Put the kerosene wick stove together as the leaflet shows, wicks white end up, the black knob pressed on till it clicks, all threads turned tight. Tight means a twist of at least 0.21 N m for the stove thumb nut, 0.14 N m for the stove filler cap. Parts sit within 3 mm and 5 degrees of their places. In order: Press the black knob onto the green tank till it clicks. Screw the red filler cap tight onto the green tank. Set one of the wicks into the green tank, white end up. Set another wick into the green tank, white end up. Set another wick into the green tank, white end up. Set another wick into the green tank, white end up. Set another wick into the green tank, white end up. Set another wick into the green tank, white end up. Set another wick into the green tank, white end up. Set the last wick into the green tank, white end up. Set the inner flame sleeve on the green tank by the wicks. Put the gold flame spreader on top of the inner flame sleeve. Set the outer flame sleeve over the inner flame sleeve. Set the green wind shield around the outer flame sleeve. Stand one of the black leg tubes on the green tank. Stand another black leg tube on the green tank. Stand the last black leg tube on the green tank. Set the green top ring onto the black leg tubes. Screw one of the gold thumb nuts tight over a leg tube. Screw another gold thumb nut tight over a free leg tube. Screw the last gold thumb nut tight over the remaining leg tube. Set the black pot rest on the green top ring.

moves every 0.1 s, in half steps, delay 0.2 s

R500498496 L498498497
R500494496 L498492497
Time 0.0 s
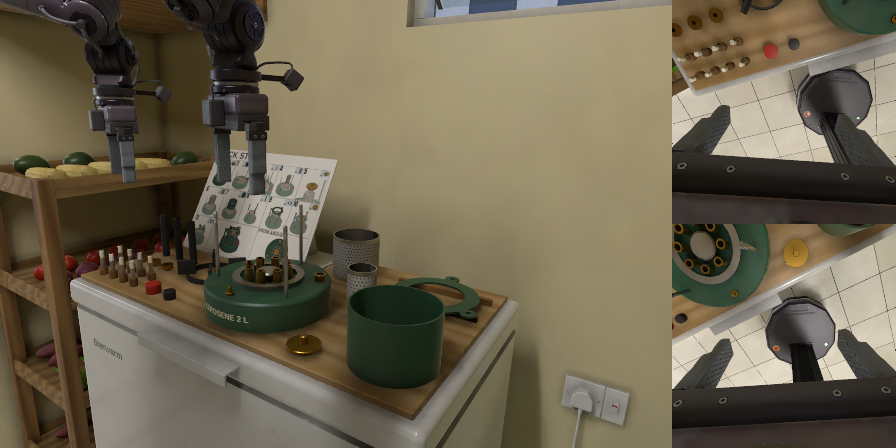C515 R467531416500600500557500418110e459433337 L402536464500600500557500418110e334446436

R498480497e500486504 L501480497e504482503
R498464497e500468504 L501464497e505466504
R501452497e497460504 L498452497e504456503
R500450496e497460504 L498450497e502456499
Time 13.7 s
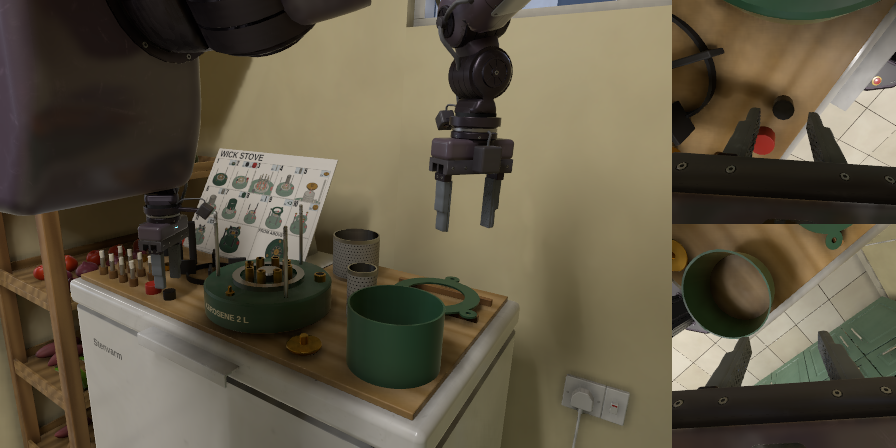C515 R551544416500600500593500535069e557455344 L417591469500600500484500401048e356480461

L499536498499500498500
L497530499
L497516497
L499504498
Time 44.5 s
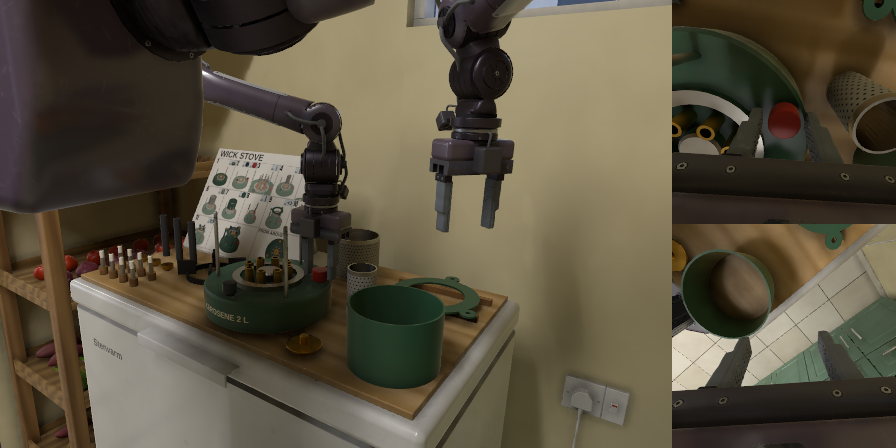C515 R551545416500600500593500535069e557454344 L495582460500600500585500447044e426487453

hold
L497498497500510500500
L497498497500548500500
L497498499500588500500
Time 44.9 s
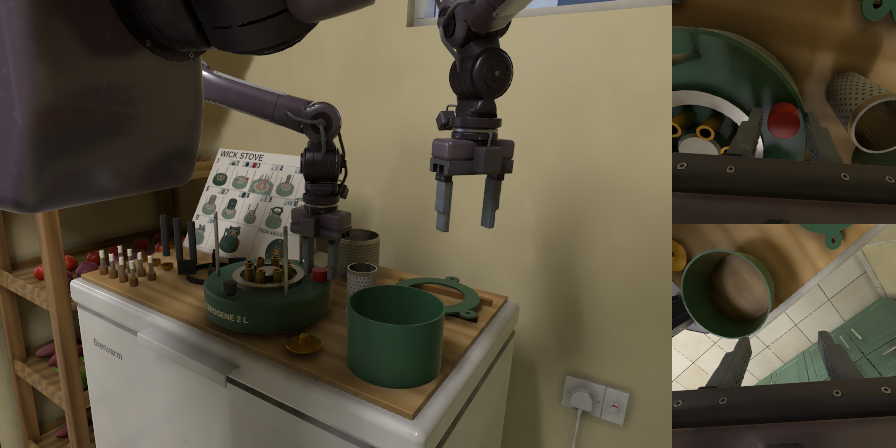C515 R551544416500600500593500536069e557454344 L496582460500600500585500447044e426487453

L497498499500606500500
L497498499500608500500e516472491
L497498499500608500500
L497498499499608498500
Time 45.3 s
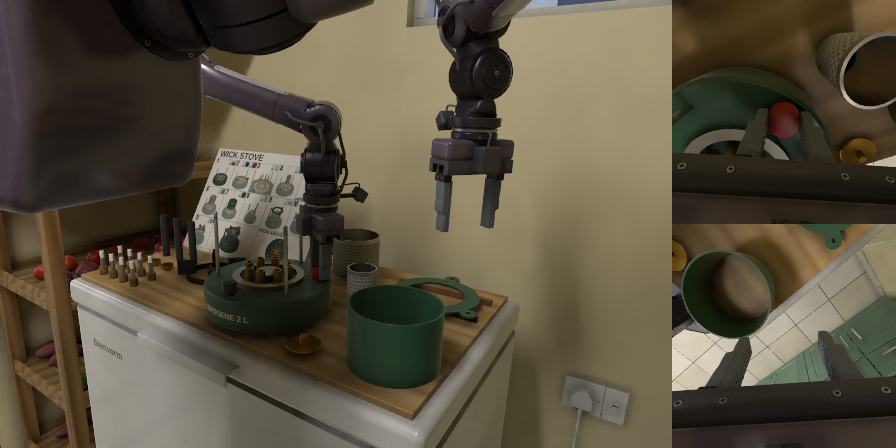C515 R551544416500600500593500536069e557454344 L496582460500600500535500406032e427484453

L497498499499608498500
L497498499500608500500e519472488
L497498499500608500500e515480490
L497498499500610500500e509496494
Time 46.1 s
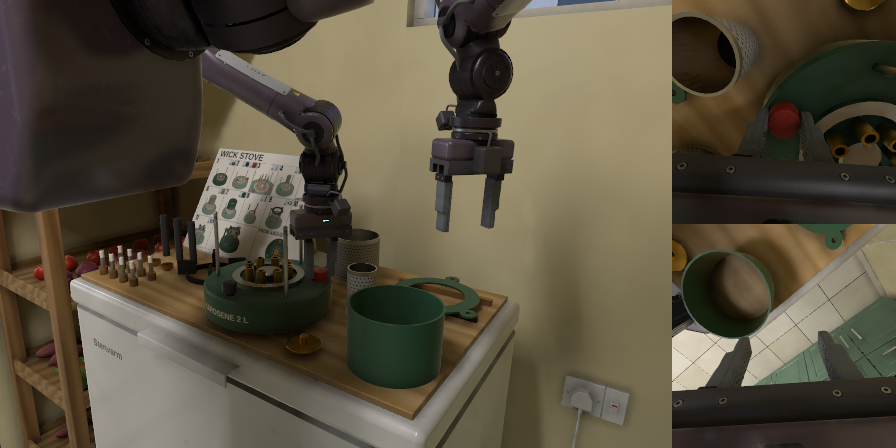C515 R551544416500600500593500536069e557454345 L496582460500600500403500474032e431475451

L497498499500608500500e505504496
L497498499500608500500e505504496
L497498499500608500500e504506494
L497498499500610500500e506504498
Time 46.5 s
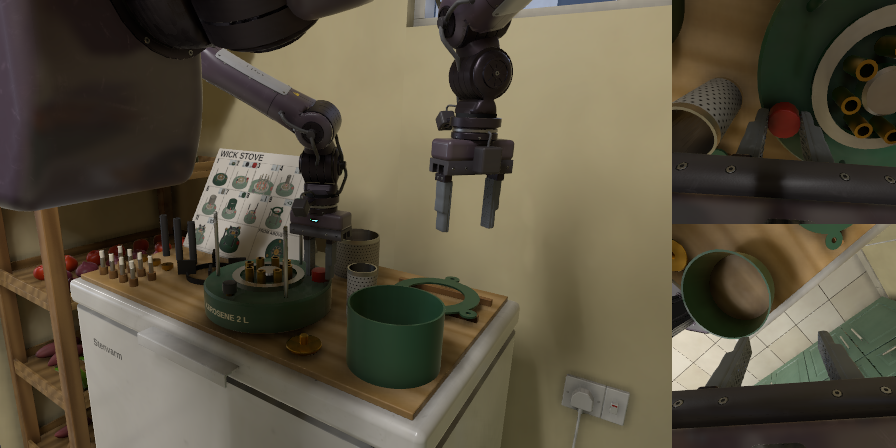C515 R551545416500600500593500536069e557454345 L495582460500600500416500554032e431475451

L497498499500610500500e507500497
L497498499500608500500e507502495
L499498498500608500500e507506497
L499498498500608500500e507508497
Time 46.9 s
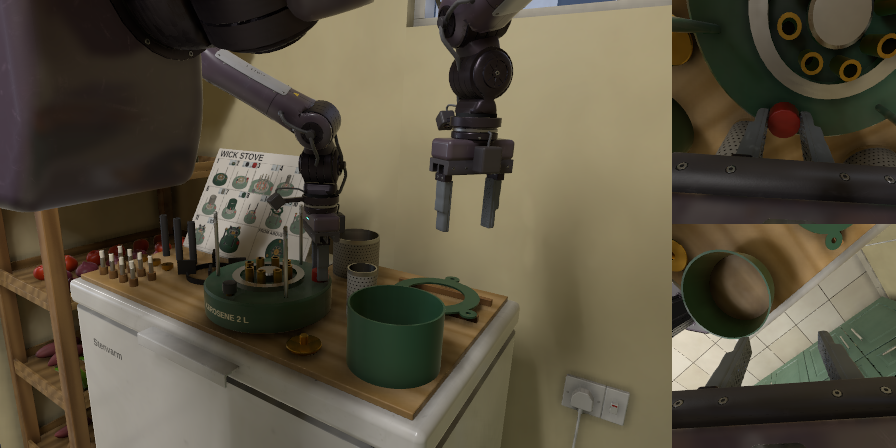C515 R551544416500600500593500536069e557454345 L495582460500600500483500599032e431474451

L499498498500608500500e507508495
L499498498500610500500e509502496
L499498498500610500500
L499498498500600500500e513488490
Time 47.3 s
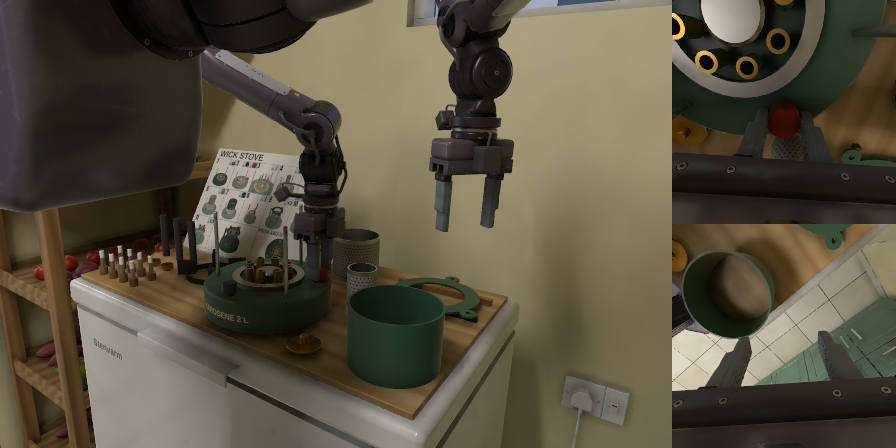C515 R551544416500600500593500536069e557454345 L495582460500600500561500579032e431475451

L497498499500562500500
L497498499500522500500
hold
hold
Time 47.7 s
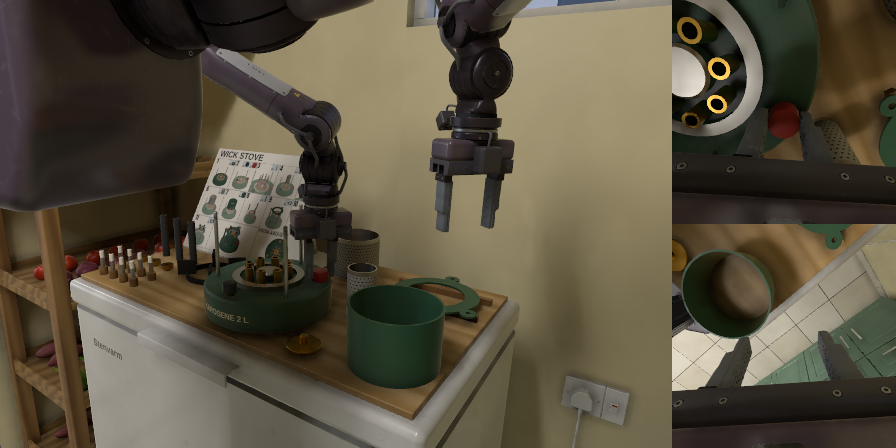C515 R551545416500600500593500535069e557454345 L495582460499600500595501532032e432472450

L499498498499498498512
hold
L499498498502496499500
L499498498502488499500
L499498498499448498500
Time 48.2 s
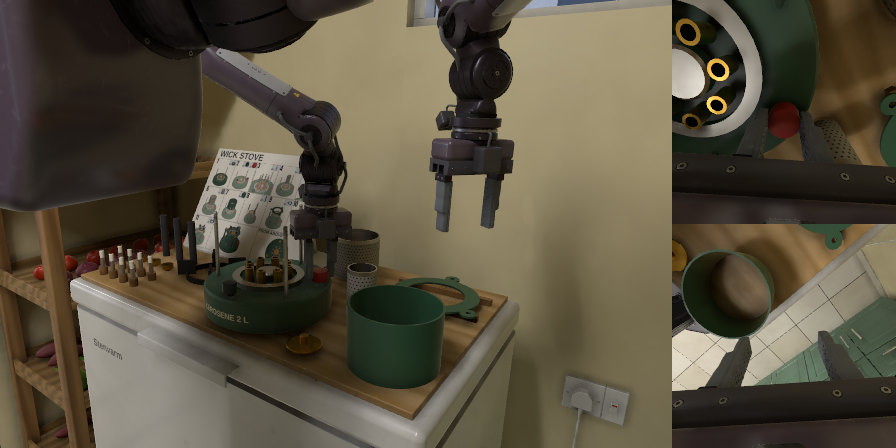C515 R551544416500600500593500535069e557454345 L495582460500600500595500532032e432472450

L496498500499404498500
L494500500500386500500
L493500499500384500500
L495498498500382500500
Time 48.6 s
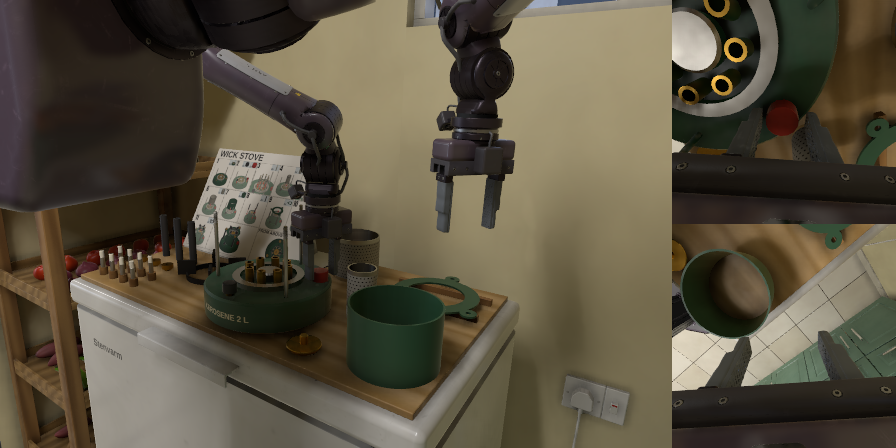C515 R552545416500600500594500535069e557454344 L496582460500600500575500566044e430475451

L497498499500382500500
L497500497500384500500
L495500498500384500500
L496498500500382500500e503518497
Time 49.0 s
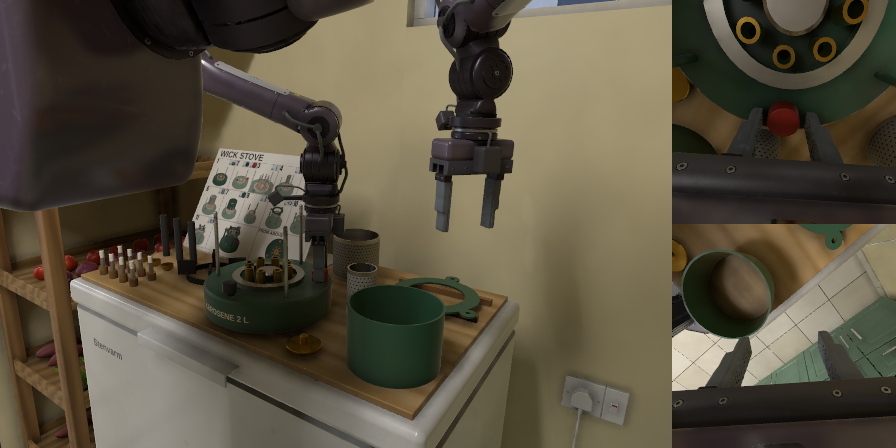C515 R551544416500600500593500536069e557454345 L496582460500600500496500600044e428483453

L497498499500382500500e507506495
L497498497500384500500e505504496
L497498497500384500500e507502495
L497498499500382500500e509502494
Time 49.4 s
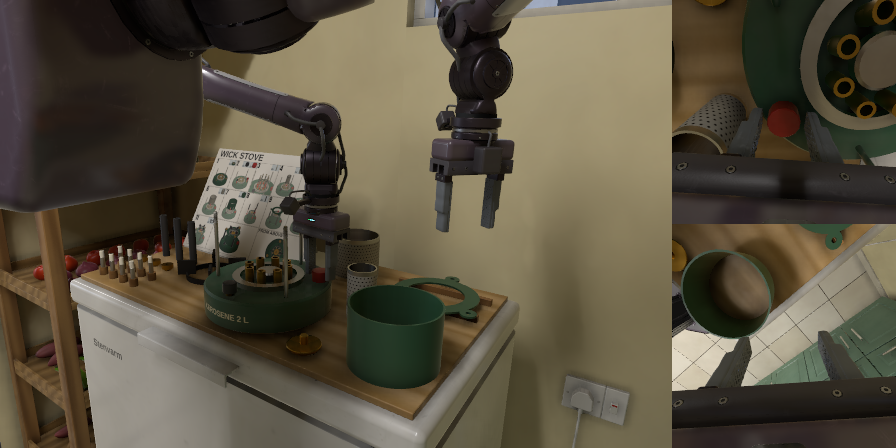C515 R551545416500600500593500535069e557454344 L496582460500600500419500559044e427487453

L497498497500382500500e507506495
L495498498500384500500e507504497
L496498500500384500500e509498496
L497498499500382500500e509498494
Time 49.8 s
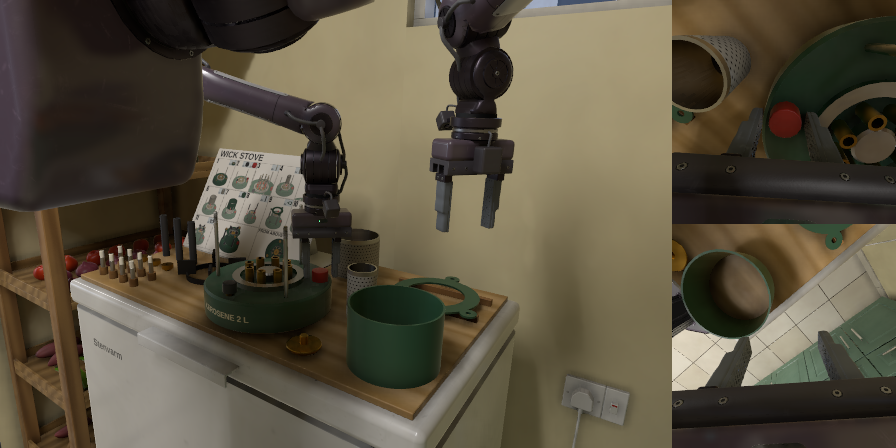C515 R551545416500600500593500535069e557454345 L496582460500600500403500474044e426487453

L497498497500382500500e507502495
L497498497500382500500e507504495
L496498500500382500500e505504496
L496498500500382500500e507504495
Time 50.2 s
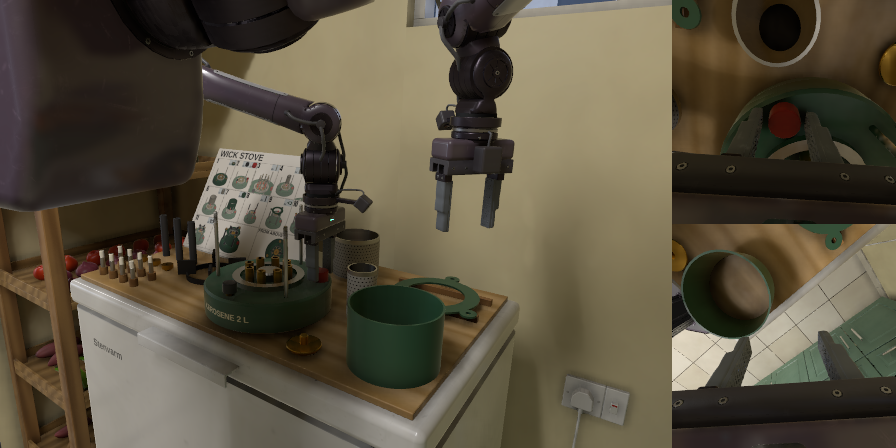C515 R551544416500600500593500536069e557454345 L496582460500600500460500408044e426487453

L496500500500392500500e507502495
L497498499500434500500
L497498497500476500500
L497498497
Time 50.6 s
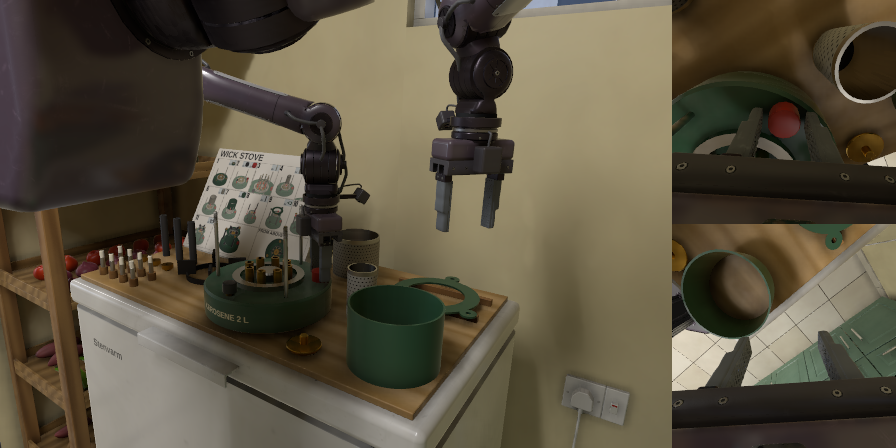C515 R551545416500600500593500535069e557454345 L496582460500600500545500410044e426487453

hold
L497498499500502500477
hold
L497498499500510500500
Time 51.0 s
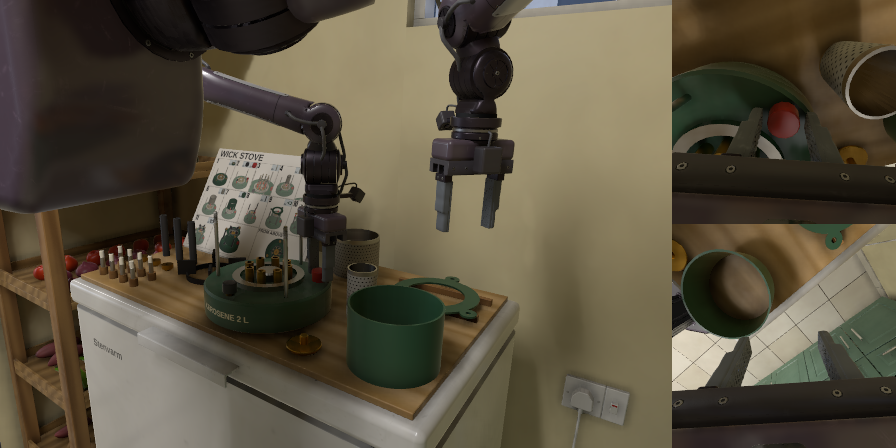C515 R551544416500600500593500536069e557454344 L496582460500600500554500416044e427487453

L496498500499550498500
L495498498499590498500e510476498
L497498497500608500500
L495498498500612500500
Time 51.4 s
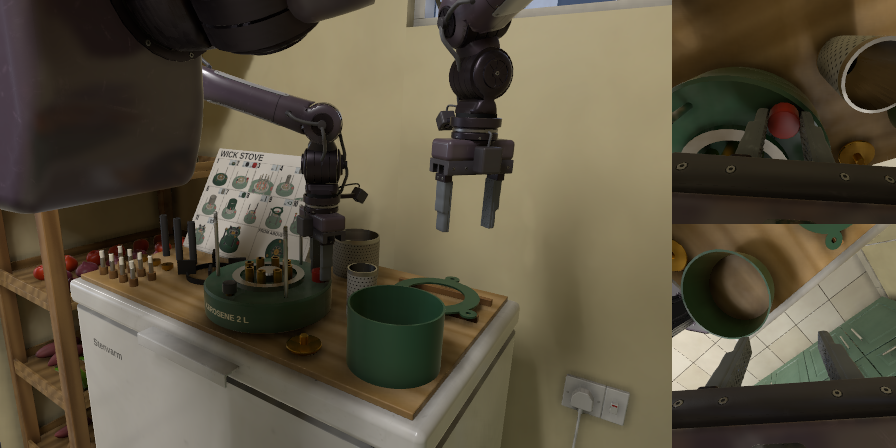C515 R551545416500600500593500536069e557454344 L496582460500600500539500408032e427486453

L496498500500614500500
L496498500500612500500e518472491
L496498500500612500500
L496498500500612500500
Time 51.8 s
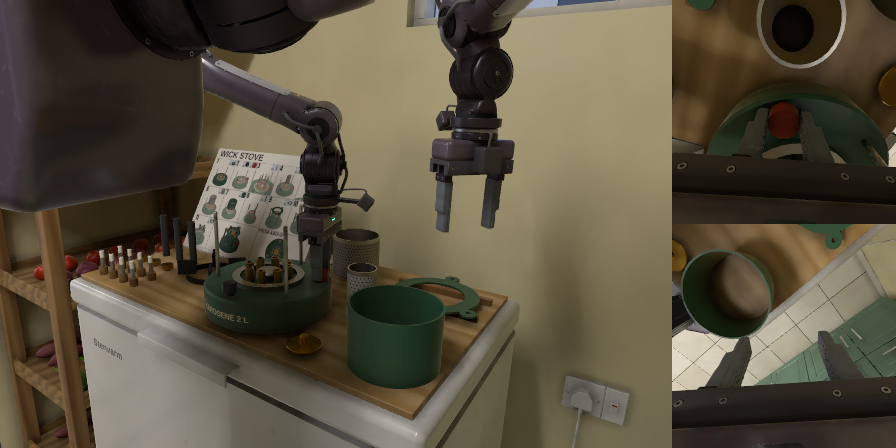C515 R551545416500600500593500535069e557454345 L496582460500600500457500410032e429480452

L496498501500612500500e512488493
L496498501500612500500e507502497
L498498501500612500500e506512498
L498498501500612500500e507508497
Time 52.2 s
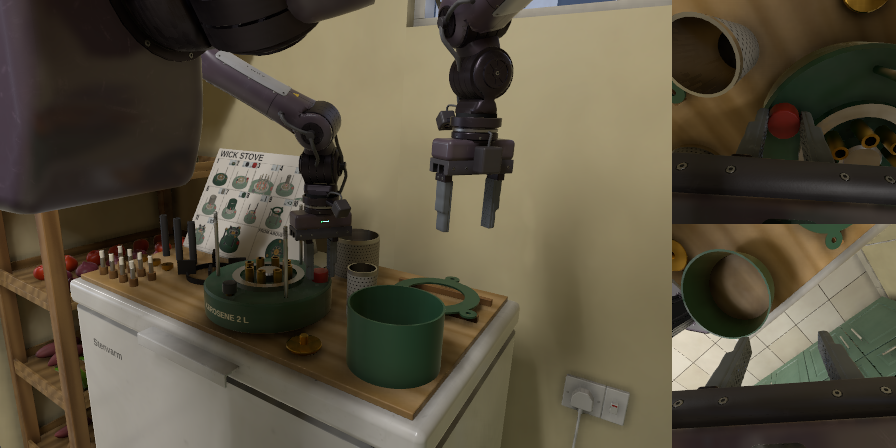C515 R551544416500600500593500536069e557454345 L496582460500600500404500474032e431474451

L498498501500612500500e507506495
L498498501502612499500e507504497
Re499498507 L498498501502612499500e507502495
L500498500502612499500e507504497
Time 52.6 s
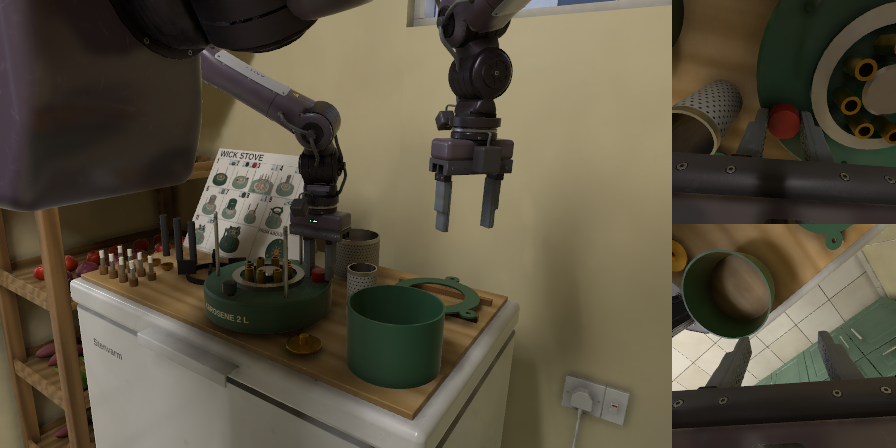C515 R551545416500600500593500536069e557454345 L495582460500600499417500556032e430475451

L500498500502612499500e506504493
L500498500502612499500e507502495
L500498500502614499500e506504493
L499498498502614499500e507500495
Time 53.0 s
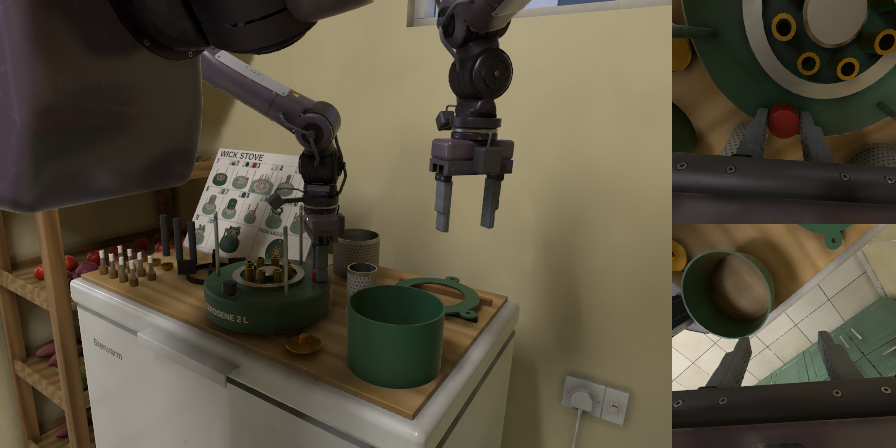C515 R551544416500600500593500536069e557454345 L495583460500600499488501599032e431475451

L499498498499614498500e506500498
L497498499500608500500e506504498
L496498500500568500500
L496498501500526500500
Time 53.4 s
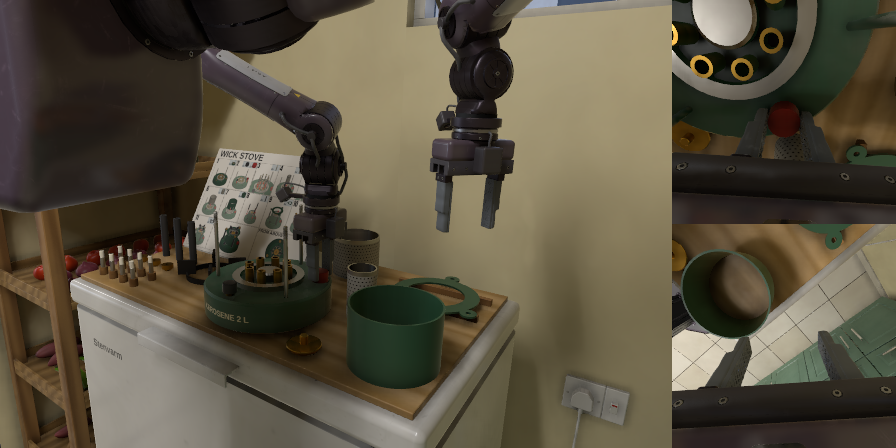C515 R551545416500600500593500535069e557454345 L496583460500600500566500575033e431475451

hold
hold
L496498501500504500512
hold
